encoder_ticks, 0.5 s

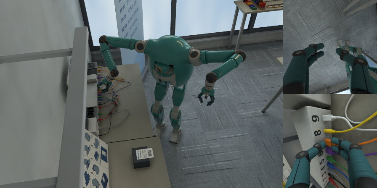R joints 51 99 -67 129 36 -75 -55, 380 -506 801, 31 -53 -79, -43 66 -61, 13, tips 0 -19 147, 12 11 146, -12 11 146. L joints 83 115 -61 122 -69 82 -60, 361 404 986, 1 -5 -100, 1 -100 5, 30, tips 0 24 145, 12 -23 146, -12 -23 146. Torso joints 434. Base. Camera 1700 592 2312, -64 -34 -69, -42 90 -5
2630,3175,1283,3519,2457,1192,1422,13,0,-19,147,12,11,146,-12,11,146,2996,3351,1354,3432,1264,2977,1369,30,0,24,145,12,-23,146,-12,-23,146,434,0,0,2048

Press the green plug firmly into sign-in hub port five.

2648,3203,1304,3580,2489,1149,1429,13,0,-16,145,12,14,146,-12,14,146,2996,3351,1354,3432,1264,2977,1368,30,0,24,145,12,-23,146,-12,-24,146,434,0,0,2048
